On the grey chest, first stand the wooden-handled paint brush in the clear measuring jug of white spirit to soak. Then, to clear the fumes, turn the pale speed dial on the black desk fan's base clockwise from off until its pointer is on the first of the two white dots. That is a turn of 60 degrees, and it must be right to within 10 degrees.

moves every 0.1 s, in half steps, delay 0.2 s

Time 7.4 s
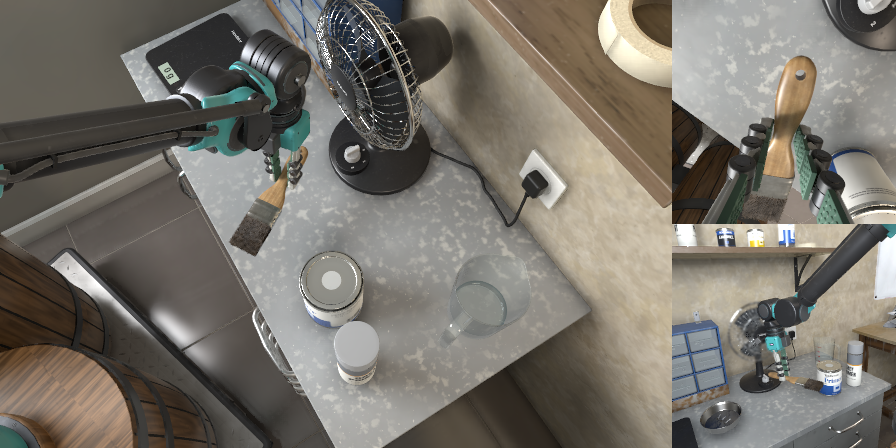C567 R471708365495599490589500455023

R555430441523488489500
R559436440525488489500
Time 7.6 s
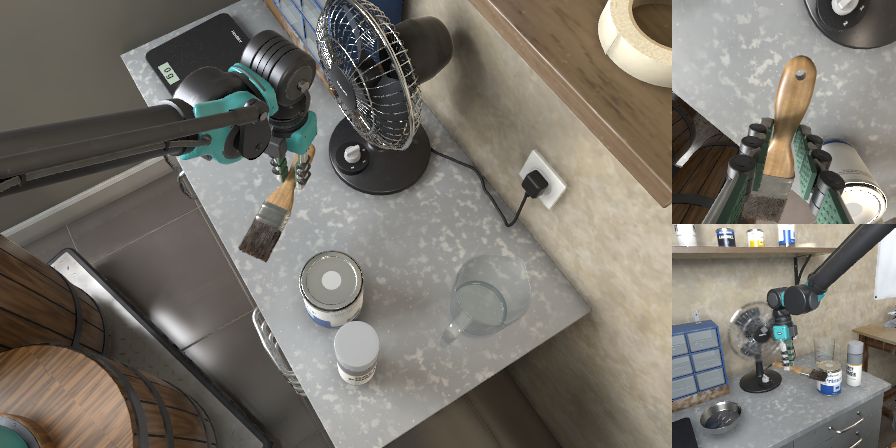C567 R476700359498600498591501459023

R561442440525488489500
R566444444527488489500
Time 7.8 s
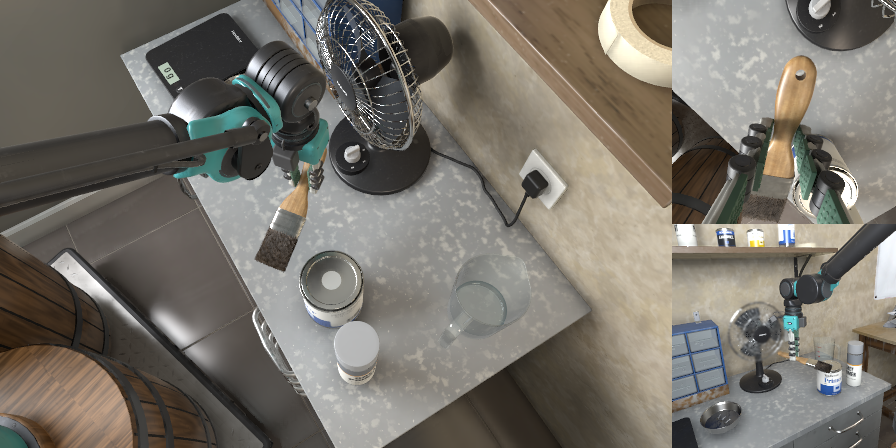C567 R481695354501600504593501462023

R570446445529486488500
R576448448531486488500
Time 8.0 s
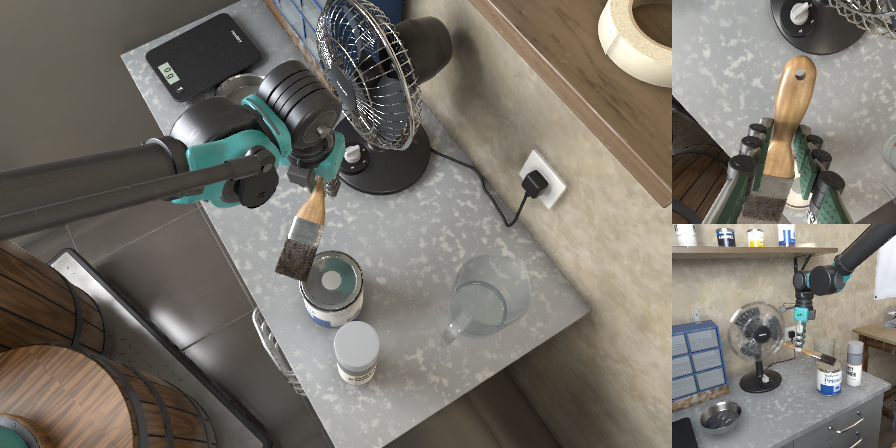C567 R488689348504599514594501467023

R579450452533488490500
R581452456535488490500
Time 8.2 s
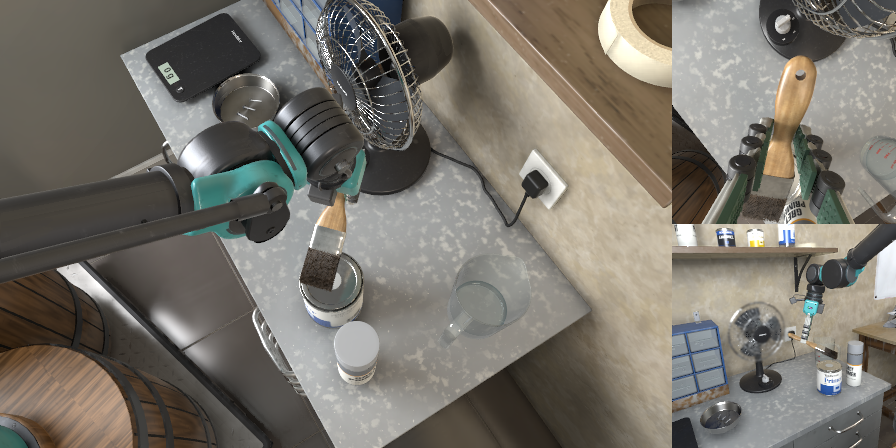C567 R498682341508596529596500473023

R586456457535486490500
R588460461535486492500
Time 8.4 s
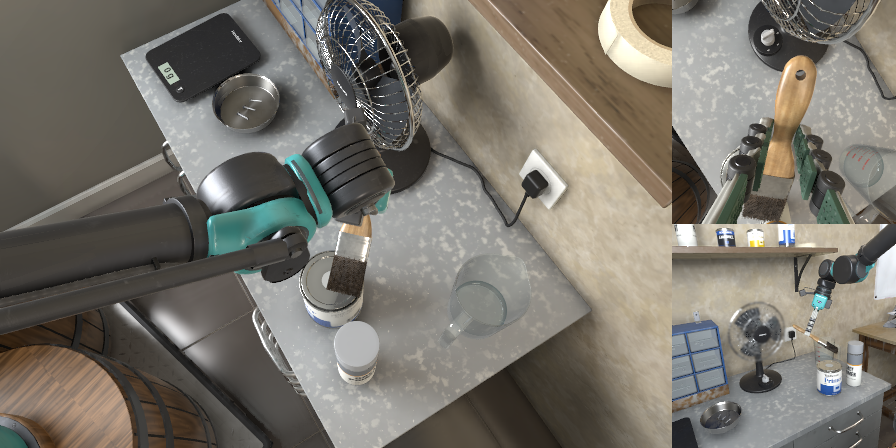C567 R507677336509591541598500478023

R590462465537488493500
R593466467538488495500
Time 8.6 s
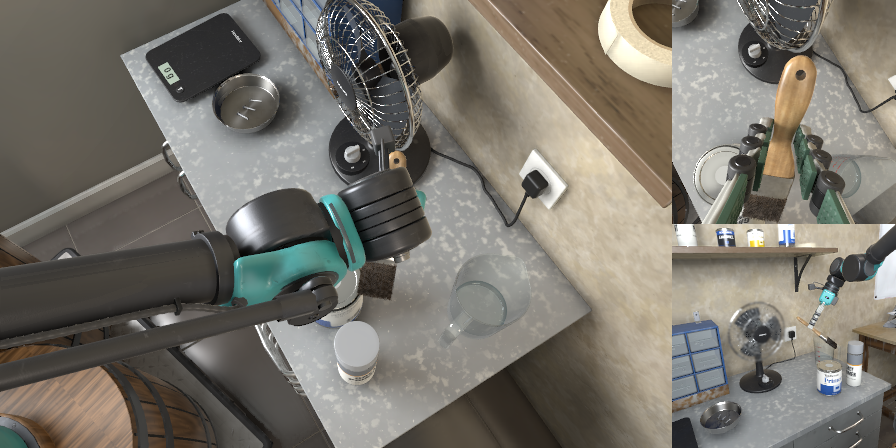C567 R516673332509584553599500483023

R593468469538488495500
R593472471538488495500
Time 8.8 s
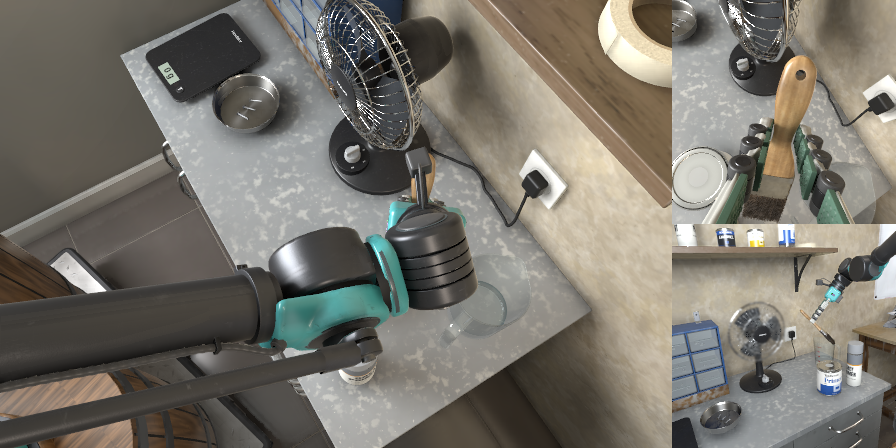C567 R527670328508576565599501488023

R591474473538488495500
R584480476534490498500
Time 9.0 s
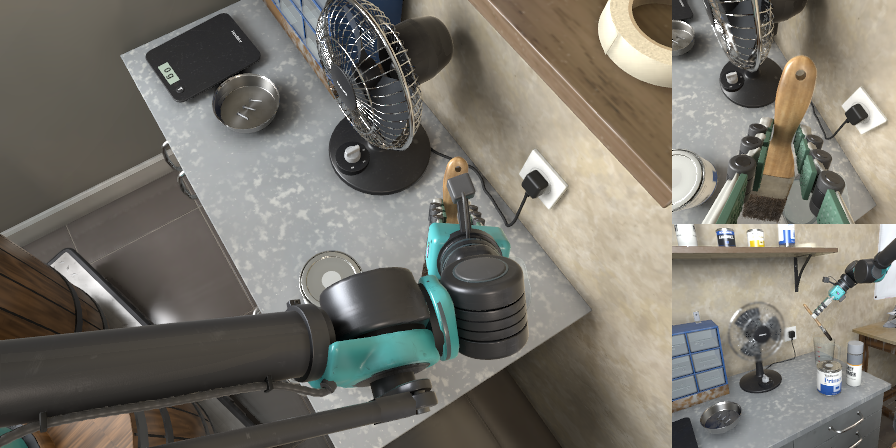C567 R534667326506569572600500492023

R568486480528492499500
R545494489520494500500
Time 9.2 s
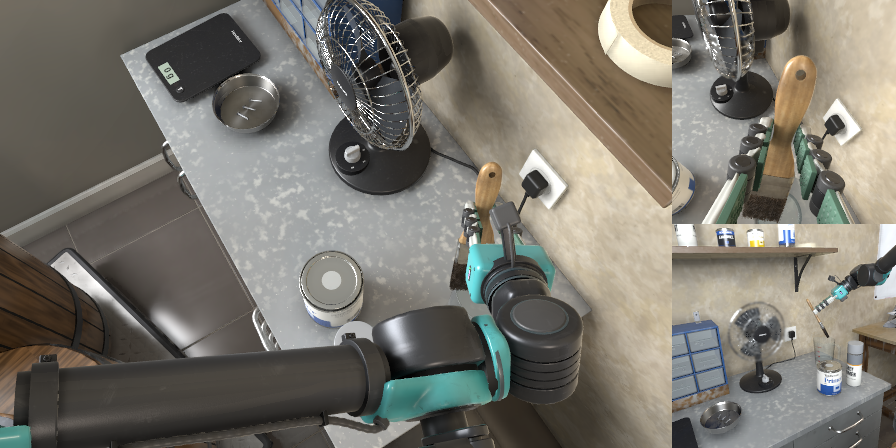C567 R544665323503558581600500496023

R523498493512498499500
R508500499506500499500
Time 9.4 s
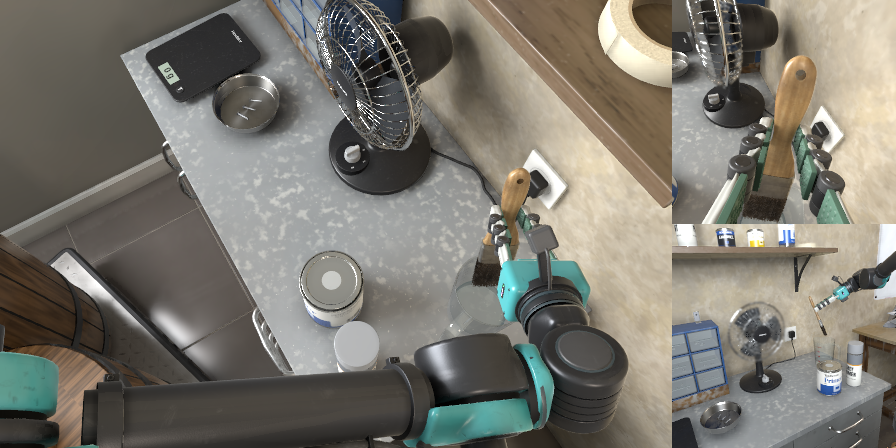C567 R552664321500549587600500500023

hold
hold
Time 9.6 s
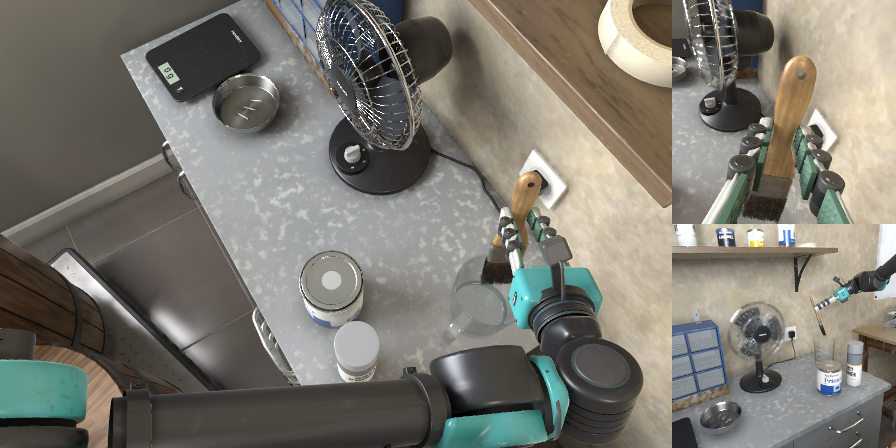C567 R553664321500547588600500500023

R498496498
hold
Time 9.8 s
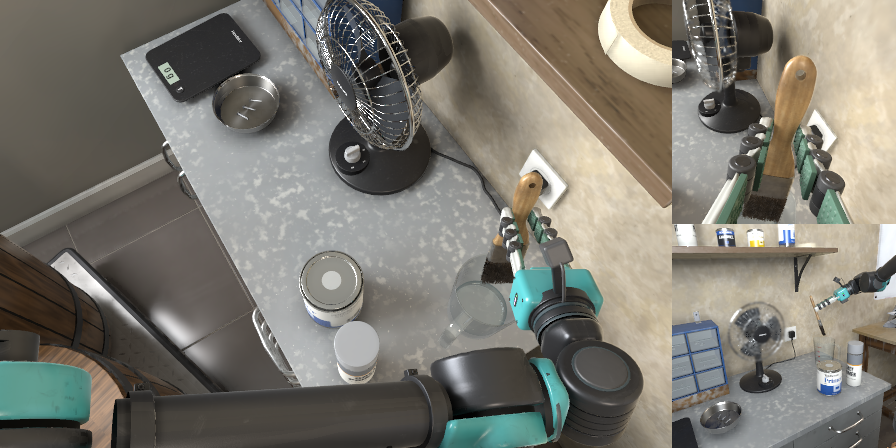C567 R554665321500547588600500500023

R498498498
R496508500
R498524498
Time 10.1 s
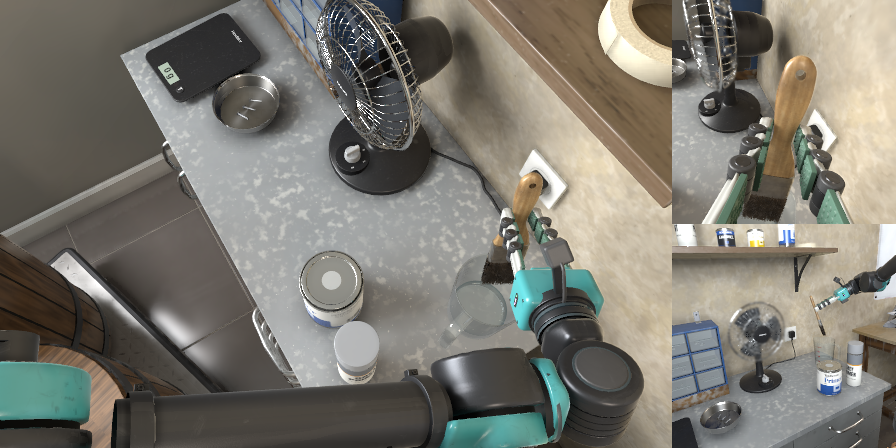C567 R554665320500547588600500500023

R498546496
R497564494
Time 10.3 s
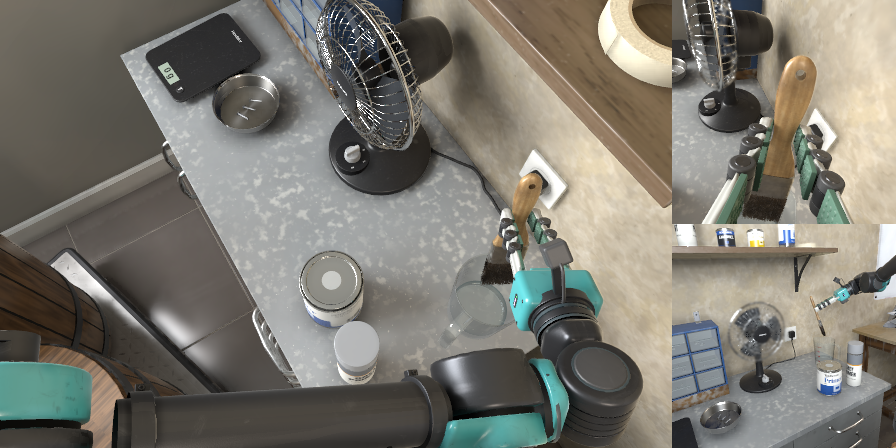C567 R554666321500547588600500500023

R497576494
R497578494
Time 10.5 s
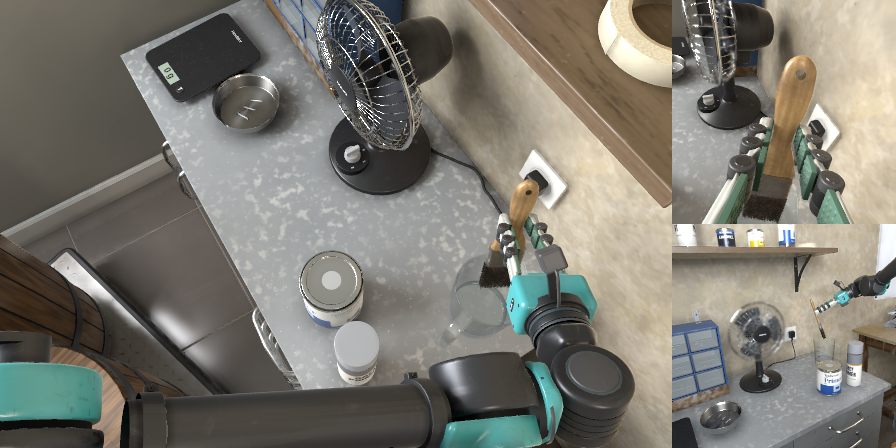C567 R554673320500546589600500499023

R497574494
R498568496
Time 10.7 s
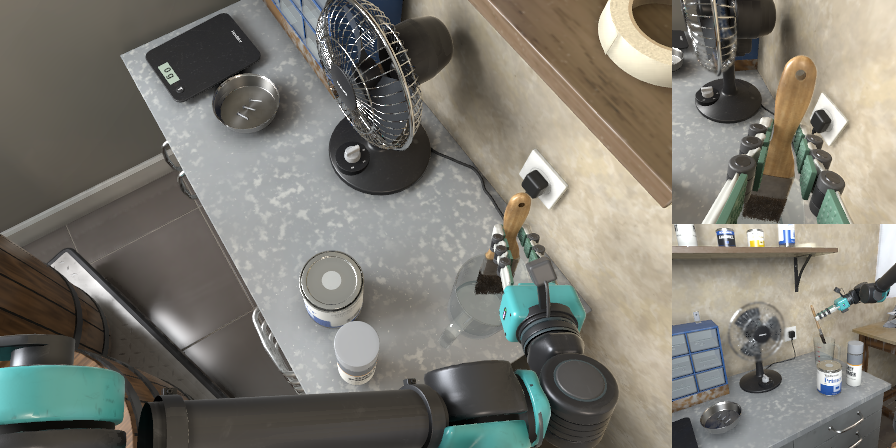C567 R554681320501546589600500499023

R498560496
R498552496
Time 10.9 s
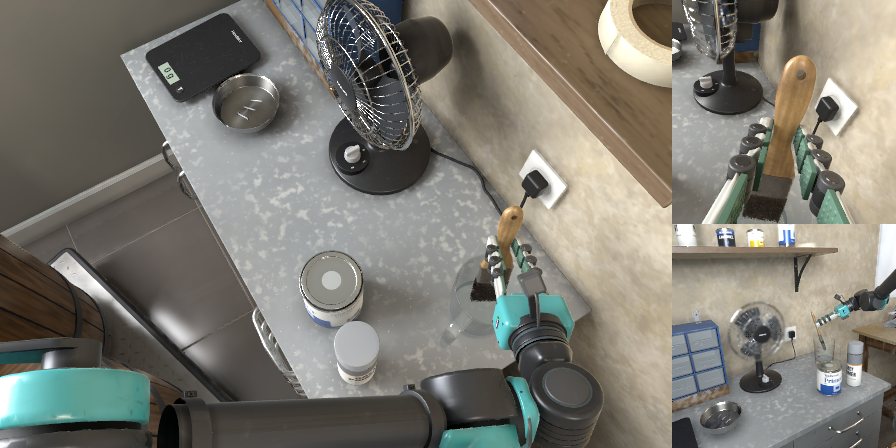C567 R554690319501546589600500499023

R498544498
R500536500
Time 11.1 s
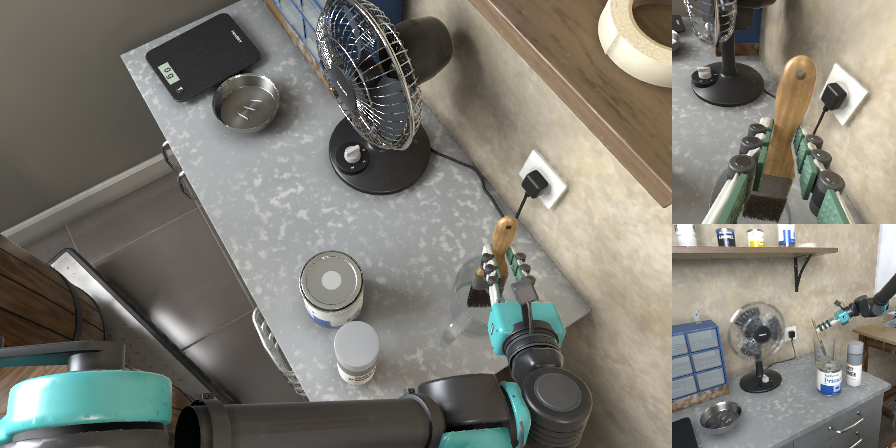C567 R553696319500546589600500499023

R498528500
R498520498
